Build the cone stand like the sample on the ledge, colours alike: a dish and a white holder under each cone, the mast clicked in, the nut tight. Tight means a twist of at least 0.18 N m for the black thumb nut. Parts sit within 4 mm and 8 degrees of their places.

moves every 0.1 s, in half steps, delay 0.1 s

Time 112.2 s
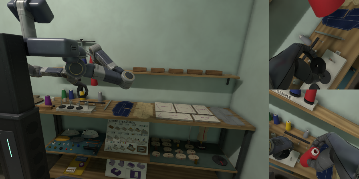C516 R420549520475597503514500599031t516522624i524568625m506569625r489543556l478542551e486545463 L393596529500600501447501415049t515489625i524426625m507426625r490457556l478458551e300545525

L546532496502512498500
L512510498
hold
hold
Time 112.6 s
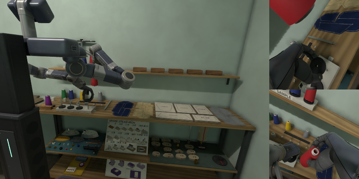C516 R420549520475597503514500599031t516522624i524568625m506569625r489543556l478542551e486545463 L402602528500600502441502420049t515489625i524426625m507426625r490457556l478458551e309548525

L498498500
hold
L498500500
L496506500
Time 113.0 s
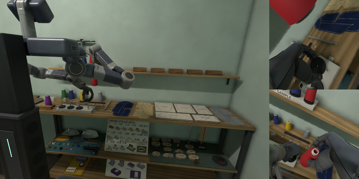C516 R420549520475597503514500599031t516522624i524568625m506569625r489543556l478542551e486545463 L402602528501600502441502419049t515489625i524426625m507426625r490457556l478458551e309548525

L494510500
L494510498
L496510498
L498510498
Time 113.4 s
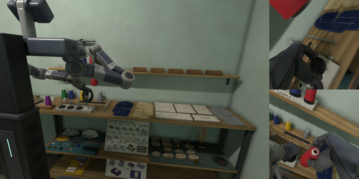C516 R420549520475597503514500599031t516522624i524568625m506569625r489543556l478542551e486545463 L401604528501600502441502420049t515489625i524426625m507426625r490457556l478458551e308549525

L498506498
hold
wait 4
L496498500
hold
